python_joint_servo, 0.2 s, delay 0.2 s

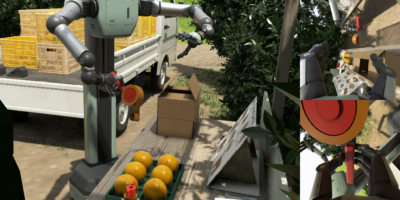R joints 74 51 -107 67 -49 71 -137, 499 -234 234, -24 90 -36, -45 -43 -78, 16, tips 0 -17 144, 23 18 147, 0 16 146, -23 15 146. L joints 85 64 -98 99 -22 47 80, 550 135 420, 2 -95 -32, -33 30 -90, 107, tips 0 63 145, 23 -62 147, 0 -62 147, -23 -62 147. Torso joints 864. Base. Camera 1995 -1219 683, -75 60 -28, 62 79 3
right.servo_j([1.284, 0.890, -1.870, 1.166, -0.863, 1.232, -2.396])
right.gripper.move(0.016)
right.move_thumb(0.000, -0.017, 0.144)
right.move_index(0.023, 0.018, 0.147)
right.move_middle(0.000, 0.016, 0.146)
right.move_ring(-0.023, 0.015, 0.146)
left.servo_j([1.484, 1.111, -1.708, 1.734, -0.379, 0.827, 1.398])
left.gripper.move(0.107)
left.move_thumb(0.000, 0.063, 0.145)
left.move_index(0.023, -0.062, 0.147)
left.move_middle(0.000, -0.062, 0.147)
left.move_ring(-0.023, -0.062, 0.147)
torso.move(0.864)
base.move(0.000, 0.000, 0.000)

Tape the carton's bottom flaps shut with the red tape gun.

right.servo_j([1.068, 0.926, -1.338, 1.166, -0.838, 1.042, -1.859])
right.gripper.move(0.001)
right.move_thumb(0.000, 0.005, 0.133)
right.move_index(0.023, 0.000, 0.139)
right.move_middle(0.000, 0.002, 0.141)
right.move_ring(-0.023, 0.006, 0.143)
left.servo_j([1.693, 0.896, -1.861, 1.591, -0.588, 0.788, 1.012])
left.gripper.move(0.110)
left.move_thumb(0.000, 0.065, 0.145)
left.move_index(0.023, -0.063, 0.147)
left.move_middle(0.000, -0.063, 0.147)
left.move_ring(-0.023, -0.063, 0.147)
